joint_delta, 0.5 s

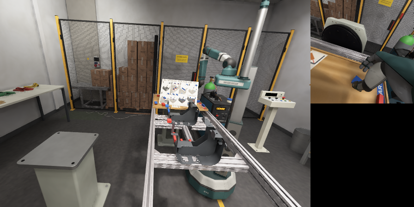R joints 41 63 122 -47 40, 436 -283 76, 39 17 -90, 31 -95 -4, 44, tips 15 17 125, 21 76 125, 4 76 125. Torso joints 937. Base. Camera 103 1436 517, 41 -85 -34, -89 -45 5

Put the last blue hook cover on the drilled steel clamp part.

R500534477489499496t500501500i500499500m500498500 B500500500
